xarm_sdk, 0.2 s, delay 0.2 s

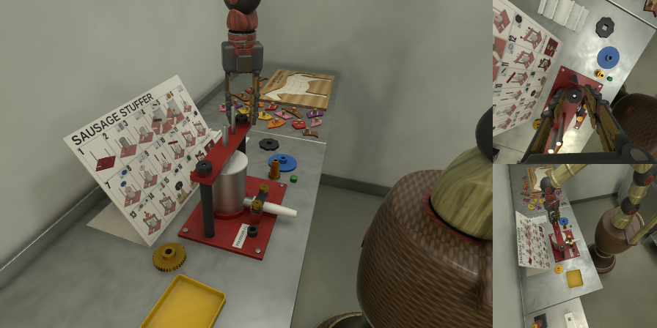R 577 50 225, -1 0 -100, -73 -68 1, 43. Camera 185 618 560, 45 -68 -58, -83 -56 2
arm.set_servo_cartesian([577.3, 50.4, 225.4, 179.6, 0.1, -47.1])
arm.set_gripper_position(279)

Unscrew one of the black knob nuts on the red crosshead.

arm.set_servo_cartesian([578.0, 50.5, 225.8, 179.5, -0.4, -104.8])
